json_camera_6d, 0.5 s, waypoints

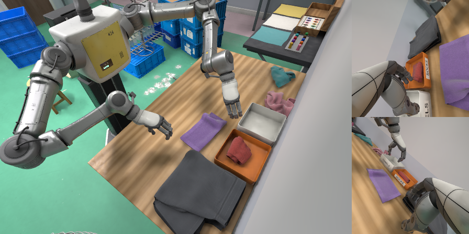R -66 68 798, 27 65 71, 92 5 -39, 61, tips 12 12 134, 25 89 135, 7 89 135, -11 90 131. L 269 -34 847, 43 60 67, 6 -76 64, 61, tips 12 -12 134, 25 -90 135, 7 -90 135, -11 -90 131. Base. Camera 1601, -7 -63 -78
{"right": {"position": [-0.066, 0.068, 0.798], "rotation": [0.285, -0.758, 0.586, 0.921, 0.046, -0.388], "gripper": 0.061, "thumb": [0.012, 0.012, 0.134], "index": [0.025, 0.089, 0.135], "middle": [0.007, 0.089, 0.135], "ring": [-0.011, 0.090, 0.131]}, "left": {"position": [0.269, -0.034, 0.847], "rotation": [-0.900, 0.237, 0.365, 0.061, -0.762, 0.644], "gripper": 0.061, "thumb": [0.012, -0.012, 0.134], "index": [0.025, -0.090, 0.135], "middle": [0.007, -0.090, 0.135], "ring": [-0.011, -0.090, 0.131]}, "base": [0.000, 0.000, 0.000]}

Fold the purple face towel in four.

{"right": {"position": [-0.066, 0.068, 0.798], "rotation": [0.284, -0.759, 0.586, 0.921, 0.046, -0.388], "gripper": 0.061, "thumb": [0.012, 0.012, 0.134], "index": [0.025, 0.089, 0.135], "middle": [0.007, 0.090, 0.136], "ring": [-0.011, 0.090, 0.131]}, "left": {"position": [0.195, 0.000, 0.877], "rotation": [-0.852, -0.282, 0.441, 0.475, -0.772, 0.424], "gripper": 0.061, "thumb": [0.012, -0.013, 0.134], "index": [0.025, -0.089, 0.135], "middle": [0.007, -0.089, 0.135], "ring": [-0.011, -0.089, 0.131]}, "base": [0.000, 0.000, 0.000]}
